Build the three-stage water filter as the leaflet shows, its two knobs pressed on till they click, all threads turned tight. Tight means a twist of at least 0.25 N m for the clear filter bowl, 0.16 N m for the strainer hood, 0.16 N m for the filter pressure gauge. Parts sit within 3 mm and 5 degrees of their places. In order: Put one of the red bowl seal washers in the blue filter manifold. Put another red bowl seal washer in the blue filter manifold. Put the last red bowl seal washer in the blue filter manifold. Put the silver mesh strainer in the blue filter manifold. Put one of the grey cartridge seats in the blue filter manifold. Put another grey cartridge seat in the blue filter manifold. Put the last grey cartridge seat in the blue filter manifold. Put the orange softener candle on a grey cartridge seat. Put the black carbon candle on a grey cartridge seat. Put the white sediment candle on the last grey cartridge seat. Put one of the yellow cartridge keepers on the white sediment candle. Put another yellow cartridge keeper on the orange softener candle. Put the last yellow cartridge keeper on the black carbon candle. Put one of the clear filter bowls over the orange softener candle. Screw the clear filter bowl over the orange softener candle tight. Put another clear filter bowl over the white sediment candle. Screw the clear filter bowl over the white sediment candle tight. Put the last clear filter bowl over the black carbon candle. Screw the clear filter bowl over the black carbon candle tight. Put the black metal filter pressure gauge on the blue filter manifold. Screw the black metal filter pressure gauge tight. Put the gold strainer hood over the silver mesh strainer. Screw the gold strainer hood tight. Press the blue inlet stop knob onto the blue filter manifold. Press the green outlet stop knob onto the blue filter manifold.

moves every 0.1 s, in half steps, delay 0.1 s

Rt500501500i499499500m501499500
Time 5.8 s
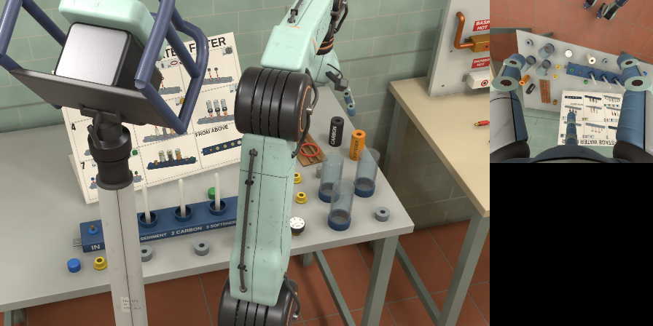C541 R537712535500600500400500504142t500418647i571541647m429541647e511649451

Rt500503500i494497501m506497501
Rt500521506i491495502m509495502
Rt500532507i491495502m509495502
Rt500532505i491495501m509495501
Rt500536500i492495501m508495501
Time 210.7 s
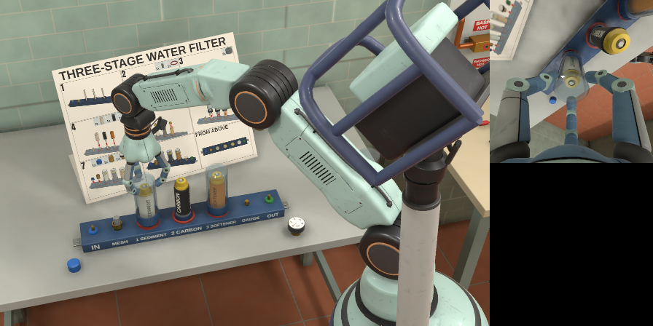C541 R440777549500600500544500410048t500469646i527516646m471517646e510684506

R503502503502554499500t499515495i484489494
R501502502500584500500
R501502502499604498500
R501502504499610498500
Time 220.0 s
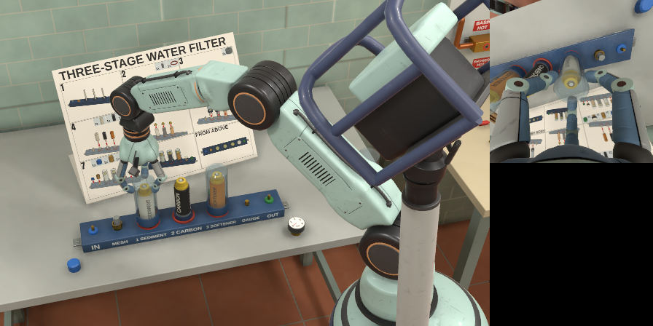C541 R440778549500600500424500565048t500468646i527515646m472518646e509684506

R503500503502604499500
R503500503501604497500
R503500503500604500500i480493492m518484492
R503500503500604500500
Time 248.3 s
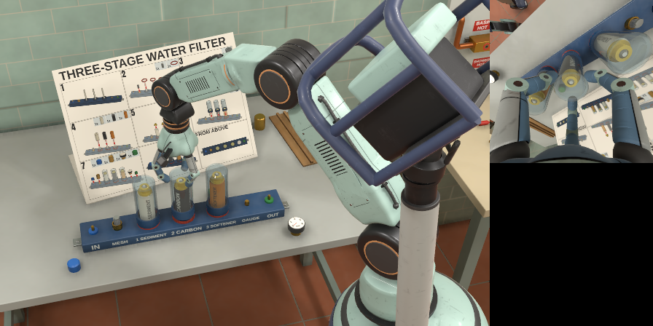C541 R462777555499600500449500586048t500468646i528515646m473518646e522672506

R507502502501608497500
R509502501499608498500t499516494i486494495m514479491
R508502499499608498500
R508502499499608498500
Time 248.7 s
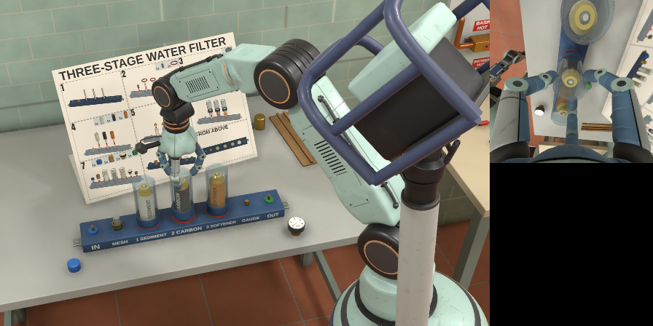C541 R462777555500600500528500596048t500467646i528514646m473518646e522672506

R508502497499608498500
R508502497501608497500
R506502498501608497500
R505502496499608498500i486496496m515481491
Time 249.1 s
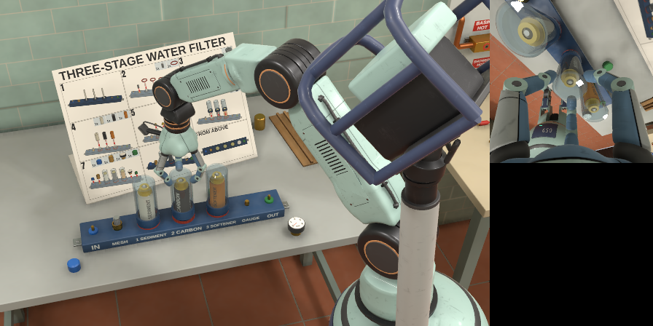C541 R462777555500600500589500545048t500466646i527513646m472516646e522672506

R505502496499608498500t499518494m514482492
R503502497499608498500
R503502497499608498500
R501502497499584498500
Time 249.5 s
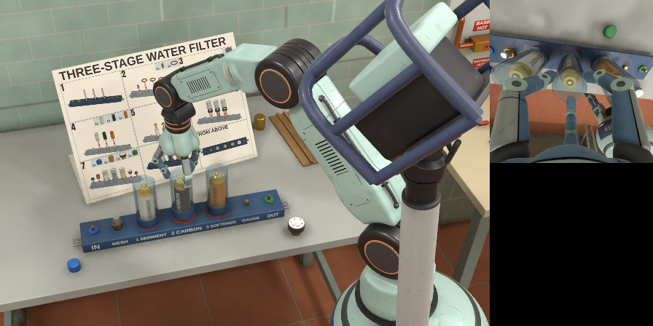C541 R463777555500600500594500465048t500466646i526514646m471516646e522672506

R501500497499540498500
Rt499518494i489495497
R501502497500500500500
hold
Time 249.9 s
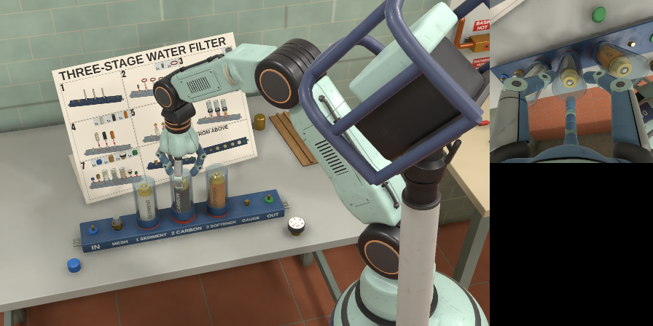C541 R463777555500600500586500449048t500466646i525514646m470515646e522672506

hold
R499502498t500509498i495497499m508492497
R497502497499498498500t500501500i499500500m501500500
R497502497499494498500t500498500i502501500m498501500
R495502497497486499500t500496500i503502500m496501500
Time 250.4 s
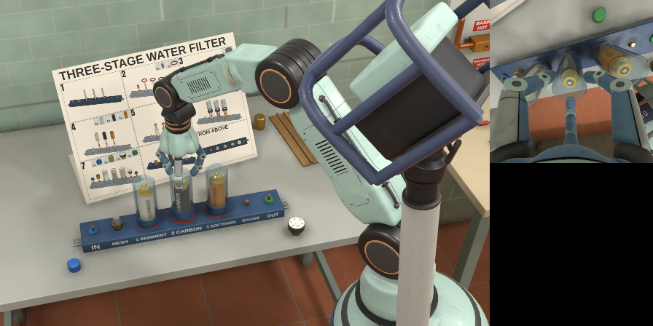C541 R463777555500600500586500450050t500465647i526515647m470517646e522672506

R497502497497452499500t500493500i509505500m494503500
R499500498500414500500i509505500
R500500500500398500500t500497500i509505500m497503500
R500500500498396501500i503502500
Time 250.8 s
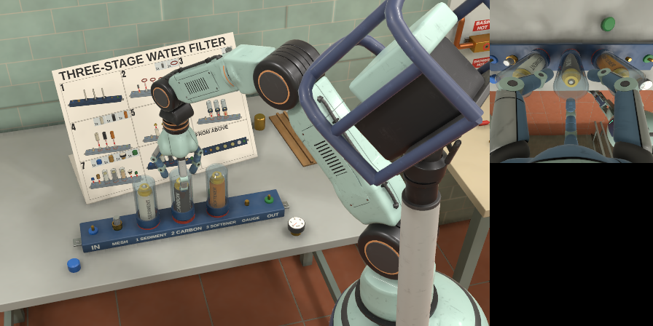C541 R462777554501600500600499492065t500459647i535520647m465519646e521673506

R500500500498396501500
R500500500498396501500i499499500
R500500500498396501500
R500500500499396503500
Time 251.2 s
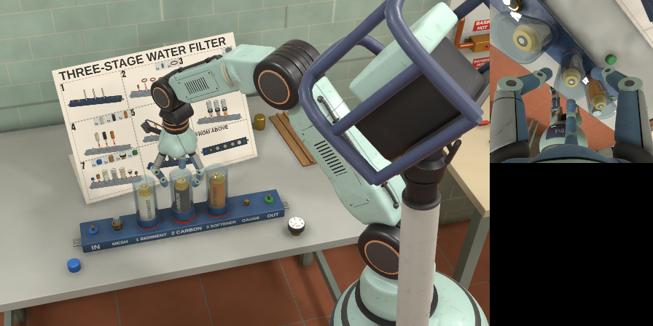C541 R462777554501600499575500566067t500458647i537521647m464520646e521673506

R500500500499396503500
R500500500500396500500
R500500500500398500500
R500500500498396501500
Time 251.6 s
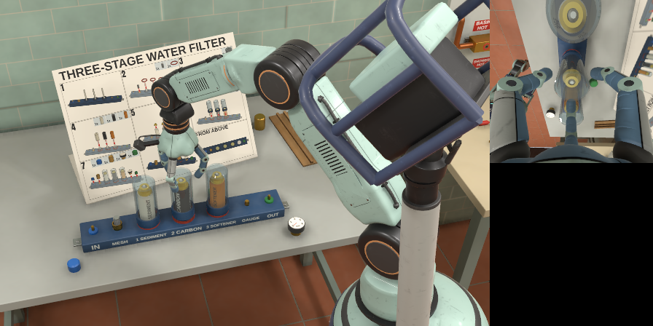C541 R462777554501600500507500600067t500458647i536521647m464520646e521673506

R500500500498396501500
R500500500500396500500
R500500500500396500500
R500500500498396501500
